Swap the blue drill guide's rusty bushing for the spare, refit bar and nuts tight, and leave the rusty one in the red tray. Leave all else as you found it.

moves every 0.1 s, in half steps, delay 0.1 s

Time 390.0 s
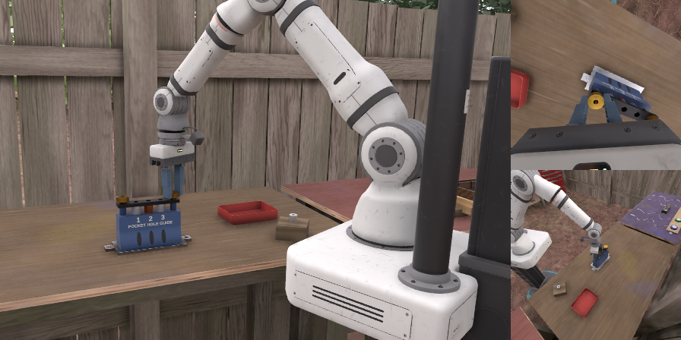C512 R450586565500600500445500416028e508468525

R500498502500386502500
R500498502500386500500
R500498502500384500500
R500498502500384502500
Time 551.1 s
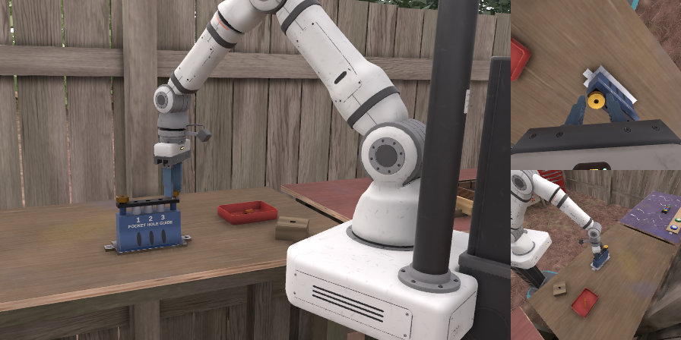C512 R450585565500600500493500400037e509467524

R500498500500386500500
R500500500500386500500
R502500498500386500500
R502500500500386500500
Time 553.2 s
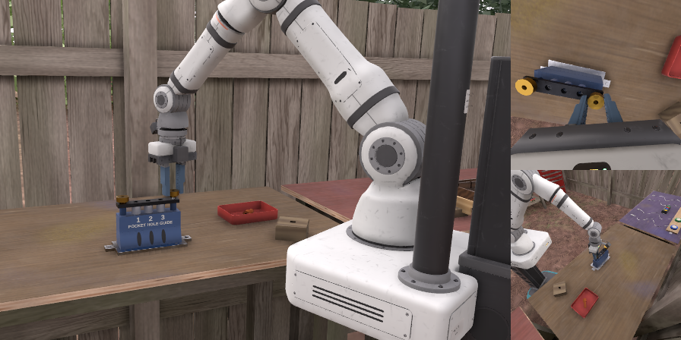C512 R450585565500600500574500568029e509467524

R500500500500588500500
R500500500500610500500
R500500500500614500500
R500500500500614500500
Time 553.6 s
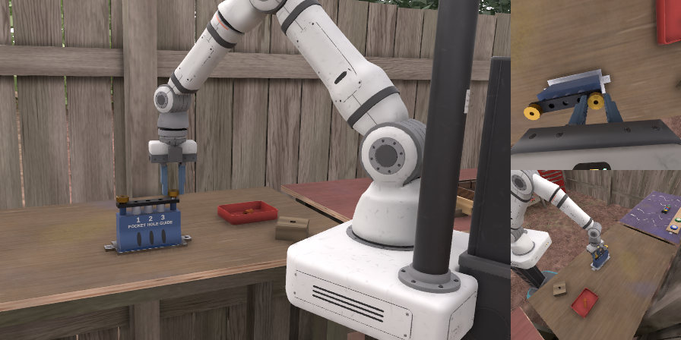C512 R450585565500600500599500511029e509467524

R500500500500614498500
R500500500500614498500
R498500500500614498500
R498500500500614498500
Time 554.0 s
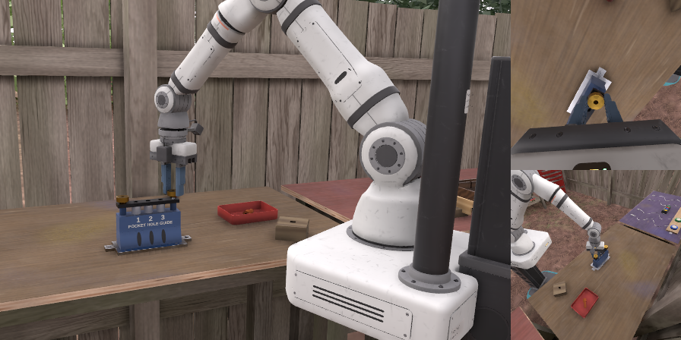C512 R450585565500600500575500433029e509467524

R498500500500614498500
R498500500500614500500
R498500500500614500500
R498500502500614500500
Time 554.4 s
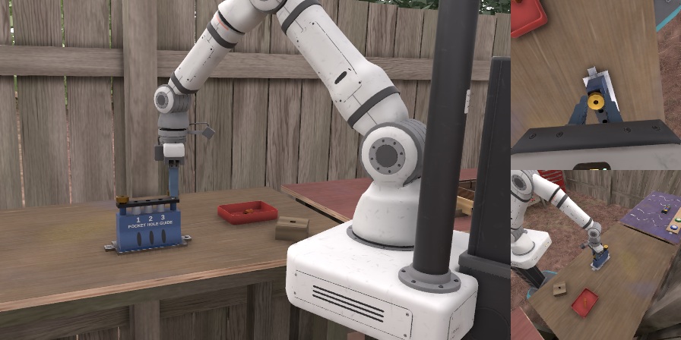C512 R450585565500600500500500400029e509467524

R498500502500614500500
R498500502500614500500
R498500502502614500500
R498500502502614498500
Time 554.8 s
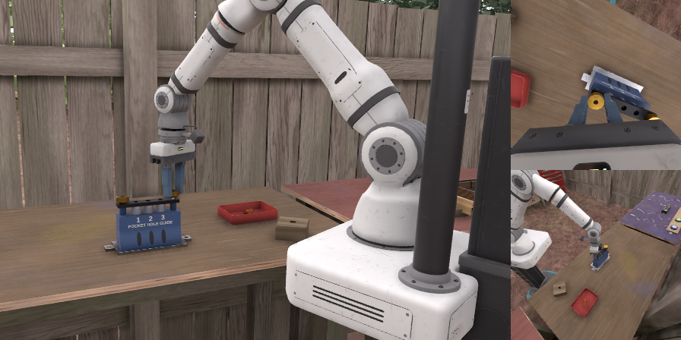C512 R450585565500600500426500433029e509467524

R498500504500614498500
R498500504500614500500
R500500504502614500500
R500500504502614498500
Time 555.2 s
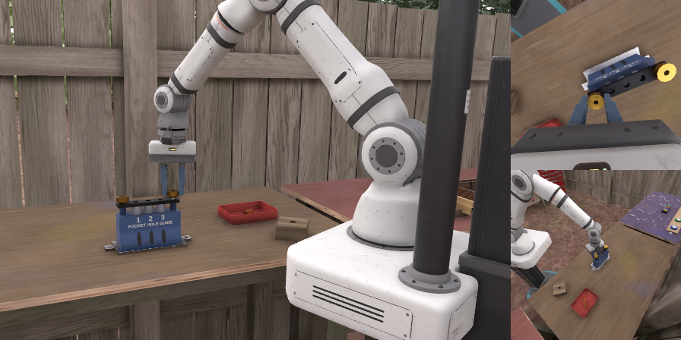C512 R450585565500600499400500510029e509467524

R500500504502614498500
R500500504502614498500
R500500504502614498500
R500500502500616498500
